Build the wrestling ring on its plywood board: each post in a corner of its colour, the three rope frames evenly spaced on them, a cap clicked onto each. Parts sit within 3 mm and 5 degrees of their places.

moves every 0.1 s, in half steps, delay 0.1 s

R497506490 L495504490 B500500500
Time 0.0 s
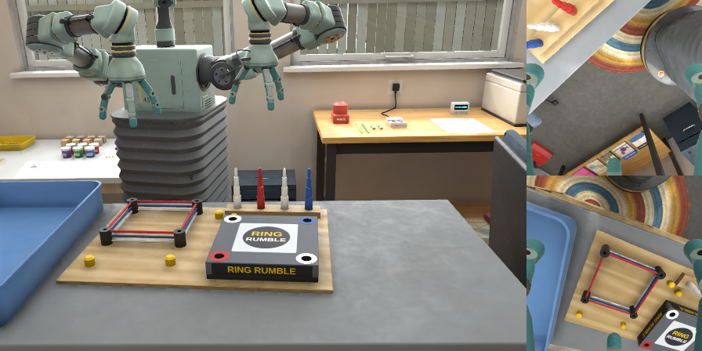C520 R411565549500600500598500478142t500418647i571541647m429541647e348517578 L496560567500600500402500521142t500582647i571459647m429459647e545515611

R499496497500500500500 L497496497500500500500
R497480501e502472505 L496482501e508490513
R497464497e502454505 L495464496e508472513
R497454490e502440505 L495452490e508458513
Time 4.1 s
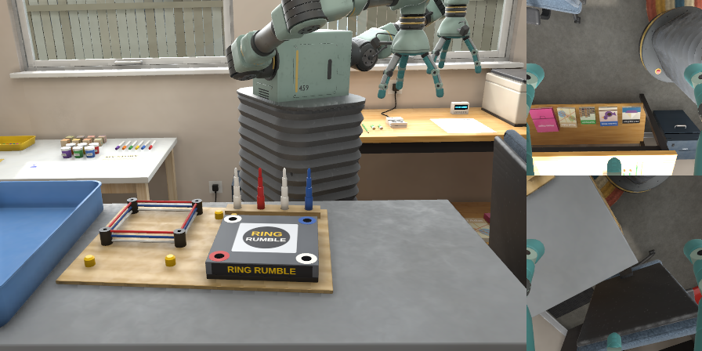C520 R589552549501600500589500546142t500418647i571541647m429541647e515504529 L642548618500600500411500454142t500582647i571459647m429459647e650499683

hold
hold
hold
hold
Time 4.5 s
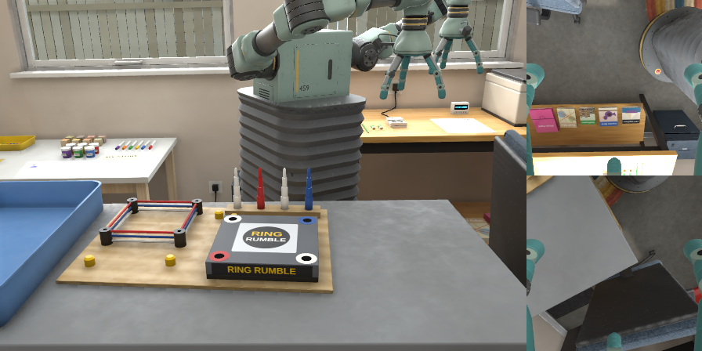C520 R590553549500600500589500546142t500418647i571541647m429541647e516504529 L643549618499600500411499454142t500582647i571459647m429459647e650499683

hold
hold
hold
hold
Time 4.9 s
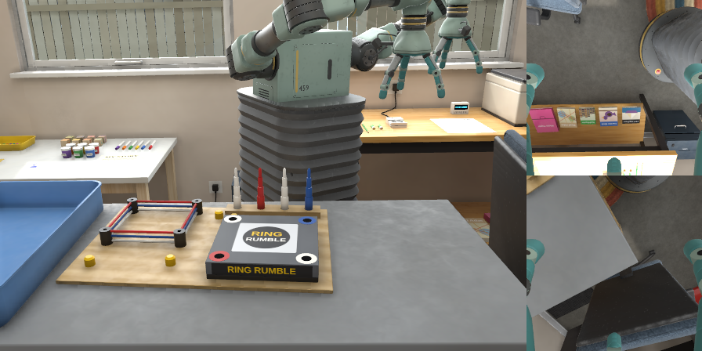C520 R590553549500600500589500546142t500418647i571541647m429541647e516504529 L642548618500600500411500454142t500582647i571459647m429459647e650499683

R475508500t500507500i494497500m506497500
R457516495t500512500i490494500m510494500
R440520489500502500500t500511500i490494500m510494500
R436522488t500509499i491495499m509495499
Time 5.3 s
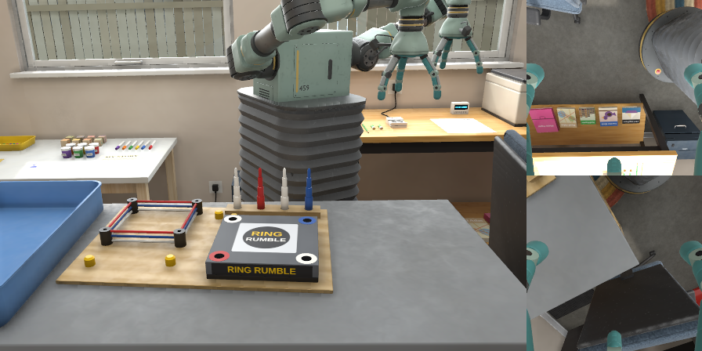C520 R586554549500600500589500546130t500427647i563537647m437537647e511506526 L643548618499600500411499454142t500582647i571459647m429459647e650499683

R434524487500502500500t500506500i491495500m509495500
R436524488500502500500t500505500i490495500m510495500
R438524489t500505500i490494500m510494500
R438522489500502500500t500507500i490494500m510494500
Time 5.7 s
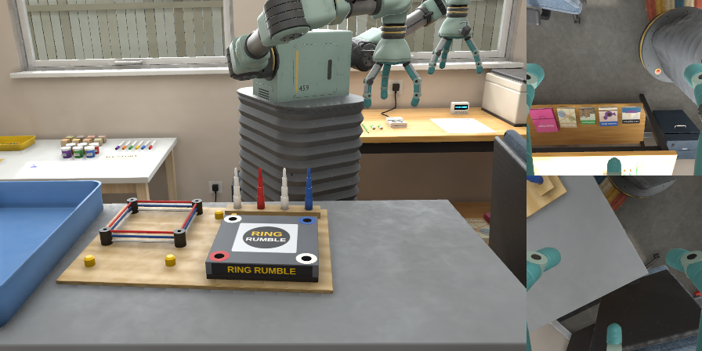C520 R576558547500600499589500545111t500434647i554531647m446531647e503508522 L642548618500600500411500454142t500582647i571459647m429459647e650499683

R436524488t500508500i490494500m510494500
R434522487502502501500t500508500i490494500m510494500
R434524487t500508500i490494500m510494500
R437522486500502500500t500508500i490494500m510494500
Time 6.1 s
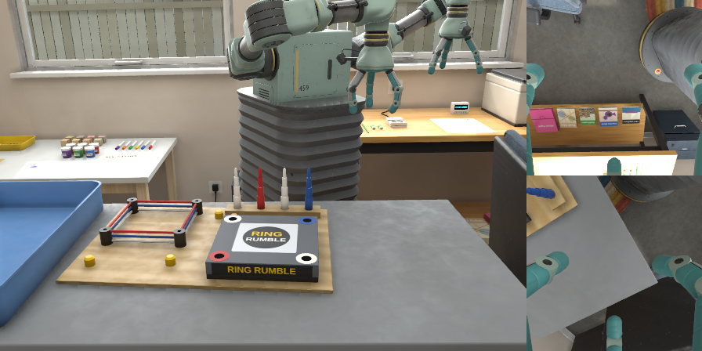C520 R565562544500600499590500544088t500443647i542525647m458525647e493511519 L642548618499600500411500454142t500582647i571459647m429459647e650499683

R437524486500502500500t500509500i490494500m510494500
R437522486t500510500i489494500m511494500
R436524488500502500500t500512500i489494500m511494500
R436524488500502500500t500512500i489494500m511494500
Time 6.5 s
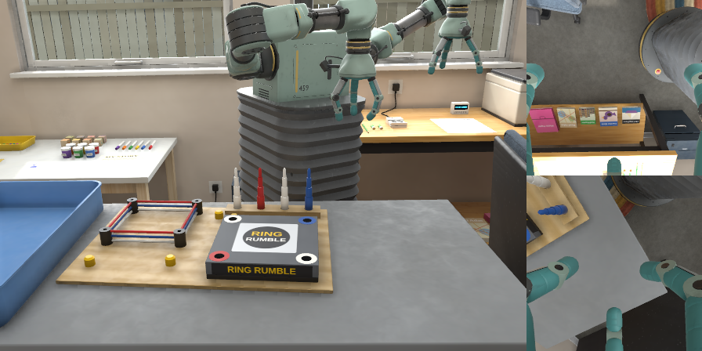C520 R554566542500600500590500543063t500453647i531518647m469518647e482515516 L642548618500600500411500454142t500582647i571459647m429459647e650499683

R436524488t500512500i495497500m505497500
R437522486502502501500t500512500i495497500m505497500
R437522486t500512500
R437524486500502500500t500507498i489493496m511493496
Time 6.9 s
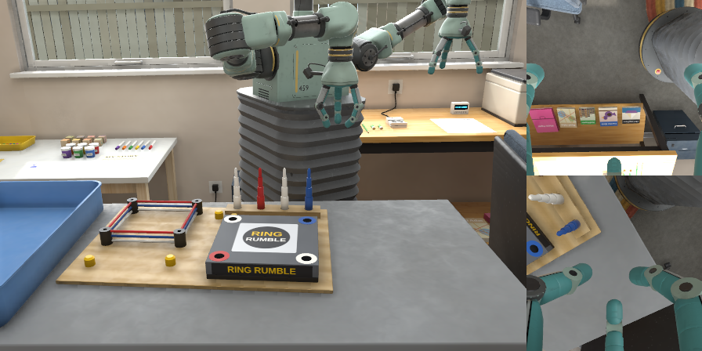C520 R543570540501600500591500542040t500468647i522513647m478513647e470518515 L642548618500600500411500454142t500582647i571459647m429459647e650499683

R437524486500502500500t500503500i499499500m501499500
R437524486t500502500
R437524486500502500500
R437524486500502500500
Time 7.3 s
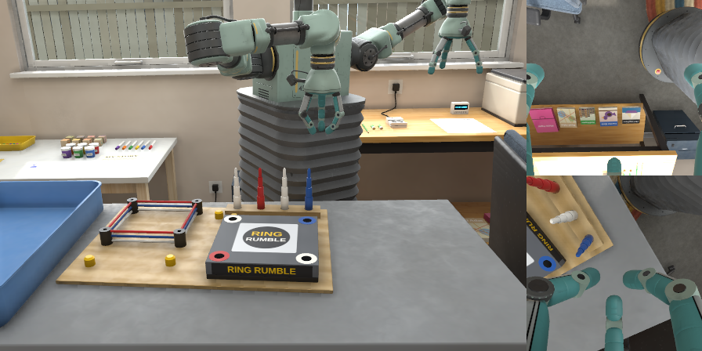C520 R531574538501600500591500541029t500476647i518510646m482510646e455523517 L642548618500600500411500454142t500582647i571459647m429459647e650499683

R437524486500502500500i501501500m499501500
R437522486
R436522488500502500500
R437522486
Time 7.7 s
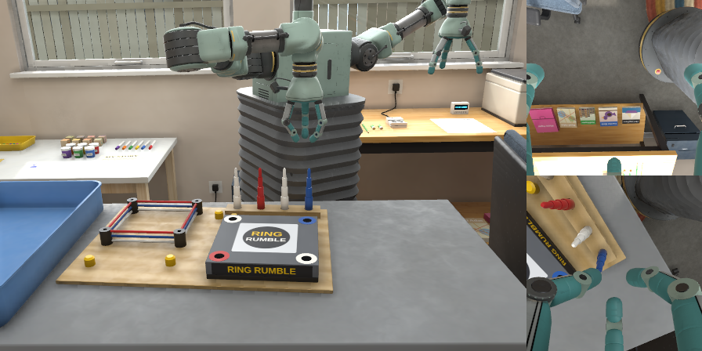C520 R521578536501600500592499540030t500477647i520511647m480511647e446525519 L642548618500600500411500454142t500582647i571459647m429459647e650499683

R437524486499502502500
R437524486499504502500
R437524486
R437524486
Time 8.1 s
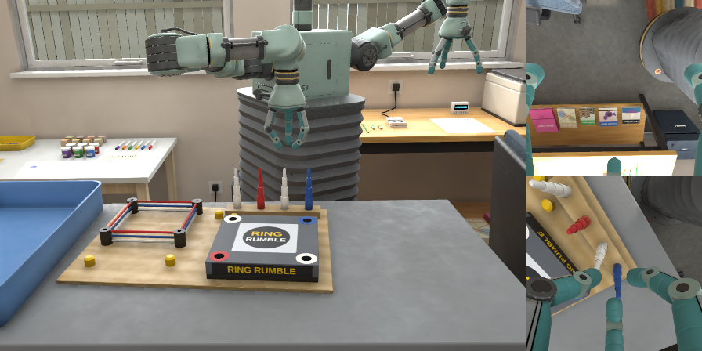C520 R510582533500600499592500538030t500477647i520512647m480512647e435528524 L642548618500600500411500454142t500582647i571459647m429459647e650499683

R437524486
R439524487500502500500
R443522486
R451518489
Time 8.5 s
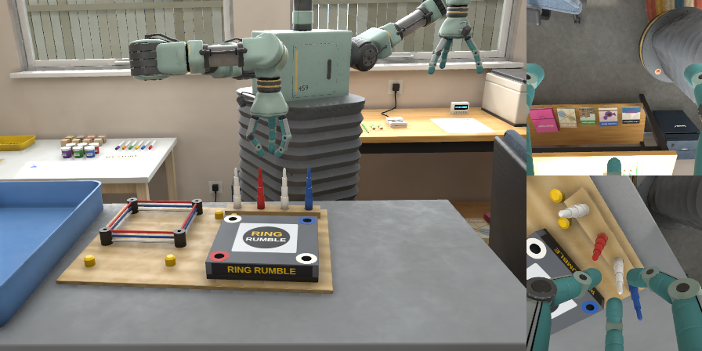C520 R498586531500600499593500537030t500477647i520512647m480512647e421533532 L642548618500600500411500454142t500582647i571459647m429459647e650499683

R469512491
hold
hold
hold
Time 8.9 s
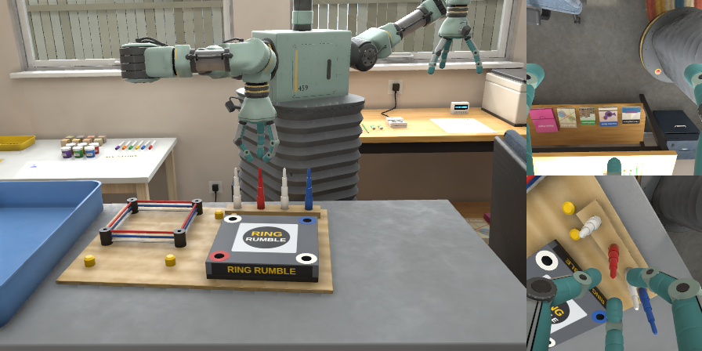C520 R493588530500600499593500537030t500477647i520512647m480512647e418534535 L642548618500600500411500454142t500582647i571459647m429459647e650499683

R496502499
R496504499
R497520497
R499540496
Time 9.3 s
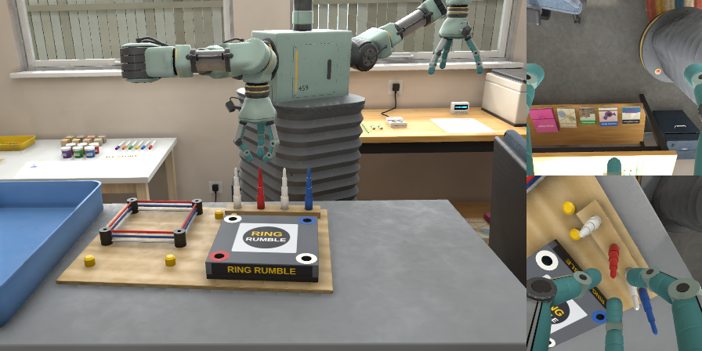C520 R493588530500600499593500537030t500477647i520512647m480512647e418534535 L642548618499600500411500454142t500582647i571459647m429459647e650499683

R499564496503502499500
R499578496 L495500496
R499580497e542520466
R499574497e544516465
